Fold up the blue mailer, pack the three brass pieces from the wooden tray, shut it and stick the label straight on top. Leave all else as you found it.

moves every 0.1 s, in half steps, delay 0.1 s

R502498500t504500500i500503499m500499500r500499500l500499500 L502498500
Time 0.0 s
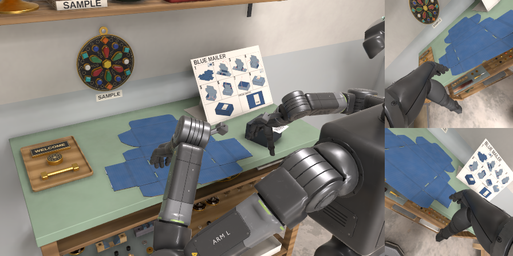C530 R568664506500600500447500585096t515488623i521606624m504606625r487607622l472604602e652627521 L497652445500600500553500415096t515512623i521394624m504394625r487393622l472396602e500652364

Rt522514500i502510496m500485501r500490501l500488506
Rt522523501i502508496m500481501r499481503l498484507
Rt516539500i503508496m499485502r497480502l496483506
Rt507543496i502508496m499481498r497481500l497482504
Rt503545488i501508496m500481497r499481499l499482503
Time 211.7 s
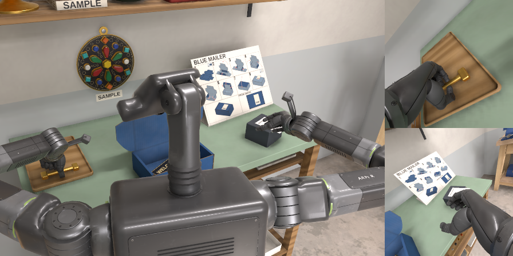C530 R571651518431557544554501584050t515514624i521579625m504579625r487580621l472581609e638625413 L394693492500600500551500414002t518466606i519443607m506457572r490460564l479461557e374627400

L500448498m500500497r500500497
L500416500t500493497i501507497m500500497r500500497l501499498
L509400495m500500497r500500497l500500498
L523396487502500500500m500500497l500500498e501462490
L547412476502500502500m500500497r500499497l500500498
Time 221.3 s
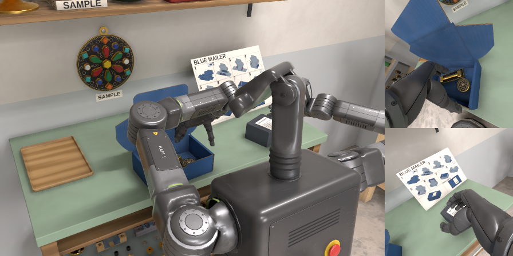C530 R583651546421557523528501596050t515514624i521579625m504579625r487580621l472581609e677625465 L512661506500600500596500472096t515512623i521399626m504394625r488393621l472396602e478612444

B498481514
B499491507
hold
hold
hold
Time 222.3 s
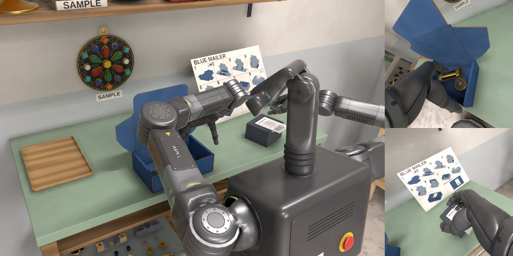C530 R584651551420557520524501597050t515514624i521579625m504579625r487580621l472581609e682625473 L515661507500600500597500476096t515512623i521399626m504394625r488393621l472396602e484612444

hold
hold
hold
R475498491t500495500i500504500m500505500r500505500l500505500 L461492477514498498500t500490502i500502500m500505500r500505500l500503502e452488472
R447498483i500505500 L422488458528498494500t500485502i500507500m500510500r500510500l500507504e403482440
R426496477m500504500 L396484443533496492500t499484501i500508499m500512500r500512500l500508504
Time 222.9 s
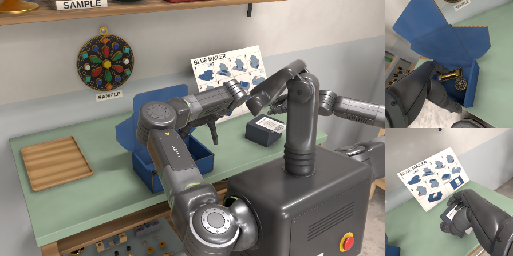C530 R582651550420557519524501597054t515512624i521582625m504582625r487582621l472585610e680628477 L510660505500600506597501477093t516507624i521402626m504397625r488397622l472398603e475610438

R426496477 L398486443533498492500t499489500i500506499m500512500r500512500l500509504
R431498481500502500500 L402486444533498494500t500497499i500508499m500512500r500512500l500509503
R433498480 L402486446533496494500t500496500i500504500m500505500r500505500l500508502e403510392
R433496480 L402486446533496494500i500504500m500505500r499504500
R431496479 L400486444535496493500t500495500i500501500m500501500
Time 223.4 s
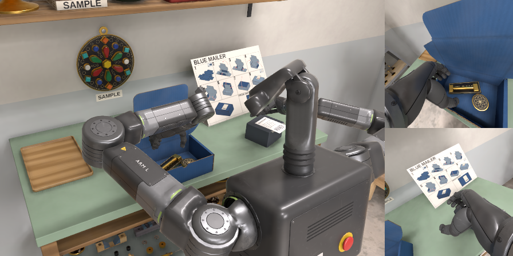C530 R565651546420557520525501597059t515510624i521584625m504584625r487584621l472586609e671636487 L488658494506595532598501479066t515494624i521413625m504413625r488413621l472411609e453612419

R431496479 L400488444535496493500t501487499i500505500m500503500r500502500
R431498481502500498500 L400488446533496492500t500499500i500501500m500501500e446532366
R432498491502502498500 L400488446533498492500t500504500i500501500
R434498501 L400488446533498494500
R437500514500504500500 L400490446535496493500t500503500
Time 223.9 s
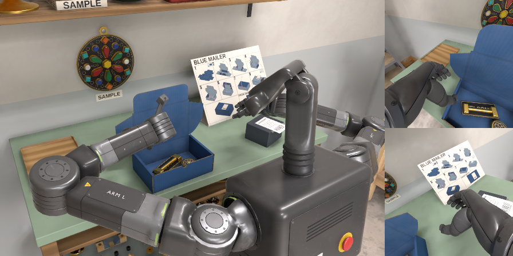C530 R547651542421558521526500597059t515510624i521584625m504584625r487584621l472586609e651647502 L461654481511579561598501482059t515489624i521415626m504416625r488415621l472413609e436622378

R443500526500504500500e433514531 L403488450533496494500
R450500535500506500500e439508526 L405490466531496494500
R453500538e442510522 L408490490529494494500
R453502540500506500500e442510520 L432496533520492495500
R453500540 L455498570510492499500
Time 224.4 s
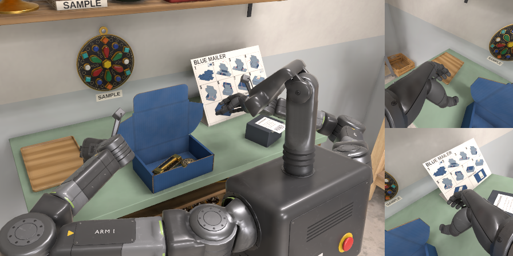C530 R534651548422558524529500596059t515510624i521584625m504584625r487584621l472586609e639649508 L439651473512560579599500485060t515491624i521415626m504416625r488415621l472413609e437629357

R454498532500506502500 L474500594502492500500e490494592
R458500522 L482500591500492500500e496492597
R464498503 L501498572e501492583
R476494489 L522496548500496502500
R491500475 L532498514
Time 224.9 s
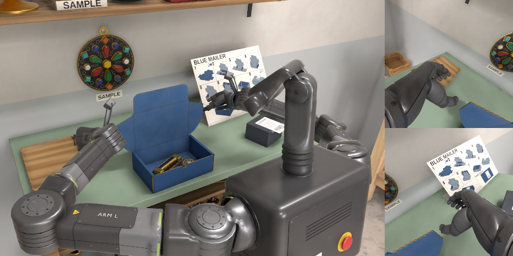C530 R522651556422557526532500595059t515510624i521584625m504584625r487584621l472586609e626651511 L431652493508557582600500491060t515491624i521415626m504416625r488415621l472413609e435628375

R504496469 L529494490
R510498464 L527498478
R507498463t502495500 L529498478
R505500463t503493501 L534500481t502505500
R501500462t503492501e500498500 L536500483t502507500
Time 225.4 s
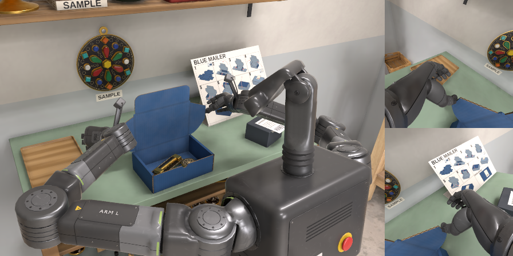C530 R523651548422557526532500595054t513515624i521584625m504584625r487584621l472586609e626652511 L438652492506557582600500492055t513485624i521415626m504416625r488415621l472413609e435628376

R497500460t504491501 L537502487t502509500
R495502462t504491500 L537502489t502511500
R493502465t504492500 L537502493t503510500
R489500465 L540500497t502508500
R487498465 L538500499
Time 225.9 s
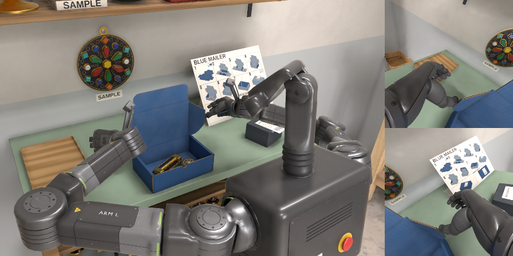C530 R522652540422557526532500595062t516507625i521584625m504584625r487584621l472586609e624652511 L445652489506557582600500492062t515493624i521415626m504416625r488415621l472413609e435629377

R484498468 L537498503500502500500e503492520
R481496474500492498500t501498499 L532496510498510498500t502502500
R476494483497482494500t500498499 L526494517494520499500
R473494493495468491500t500498499 L519494522490532499500t501501500
R470492500493458491500t500497500 L514492526490542499500t501501500
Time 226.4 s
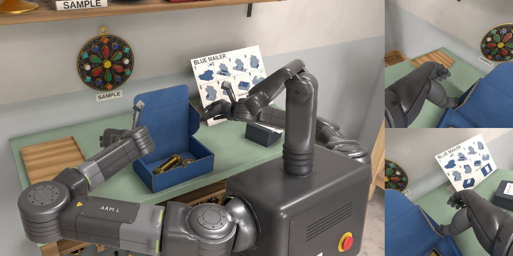C530 R518652534422559522527500596060t516509624i521584625m504584625r487584621l472586609e621652511 L452652491512559580599499486063t516493624i521415626m504416625r488415621l472413609e436627379

R472490500496454501500 L512488527498546496500t501501500
R473486495497454510500e530496496 L515486524509546493500t501501500
R475486493498454518500t501498500e529502494 L517486522517544490500t502501500
R475486495497456523500e524506495 L517488522519542488500t502500500
R471490498495464525500 L515490524521536487500
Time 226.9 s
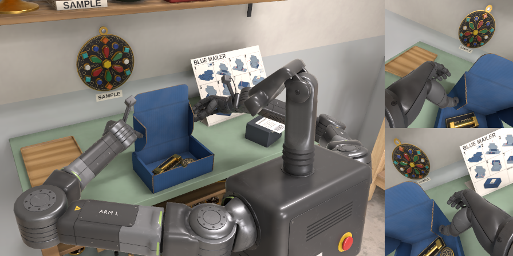C530 R510650532419558489489503599061t515508624i521584625m504584625r487584621l472586609e626650511 L457650497543557570587497450062t515492624i521415626m504416625r488415621l472413609e435627376

R469492498495472525500t502500500 L516492528521528487500e499506508
R467492496497480525500 L516494530521520487500e500504518
R469496498499486522500t502501501 L516494528519514490500
R480496499498492514500t502501501 L512494519513508492500t502500501
R492498499499498506500t502502501 L507496507t502499501
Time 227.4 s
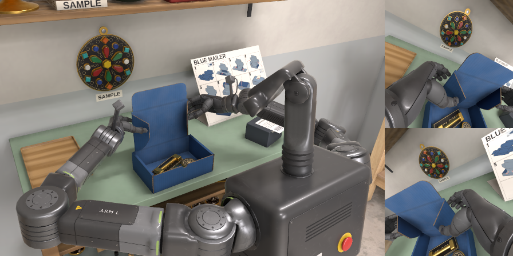C530 R502648531414539467464500593062t515507624i521584625m504584625r487584621l472586609e625655510 L461648505565538566571499430062t515492624i521415626m504416625r488415621l472413609e435629379

hold
Rt502502500
Lt501499500
hold
Lt501499499
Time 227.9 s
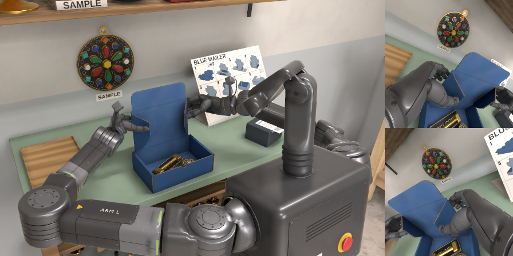C530 R501648531414537467464500593060t516509625i521584625m504584625r487584621l472586609e625655510 L462648505566537566571499430061t515491625i521415626m504416625r488415621l472413609e436630379

Rt501500500 L502498502
hold
hold
hold
R500498500498500498500t500502499i500497500m500497500r500497500l500498500 L502498500498500500500t500496500i500502500m500503500r500503500l500504500
R498498502t499504499i500495500m500495500r500495500l500496500 L500498502496500499500t500494500i500505500m500505500r500505500l500506500
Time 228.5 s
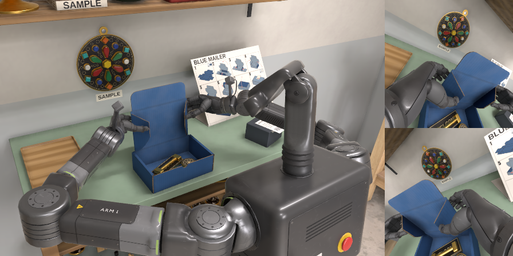C530 R501648531413537467464500593059t516510625i521584625m504584625r487584621l472586609e625656510 L462648506565537566571499430061t516491624i521415626m504416625r488415621l472413609e436630379

R496498502496500497500t499505500i500495500m500495500r500495500 L499498504496500497500t499494500m500505500r500505500l500506500
R499498504496500497500t500505500i500495500m500495500r500495500l500496500 L499500504496500497500t500495500i500505500m500505500r500505500l500506500
R499498504496500497500t500505500i500495500m500495500r500495500l500496500 L499498504496500497500t500495500i500505500m500505500r500505500l500506500
R499498504496500497500t500504500i500495500m500495500r500495500 L499498504496498499500i500505500m500505500r500505500l500506500
R498498502t500504500i500496500m500495500r500495500l500496500 L499498504496498499500t500496500i500505500m500505500r500505500l500506500
